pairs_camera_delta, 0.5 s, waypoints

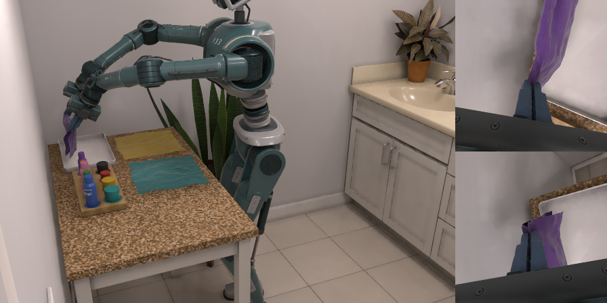R -642 -160 1929, -56 74 37, 79 35 50, 2. L -572 -86 1763, -57 74 36, 78 35 51, 2. Base. Camera 785, -1 -91 -40

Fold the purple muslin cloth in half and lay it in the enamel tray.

R: position x=-24 y=+13 z=-5 rotation rx=+0.1 ry=-0.1 rz=+0.2 grip=-2 | L: position x=-25 y=+14 z=-6 rotation rx=-0.1 ry=-0.1 rz=+0.1 grip=-2
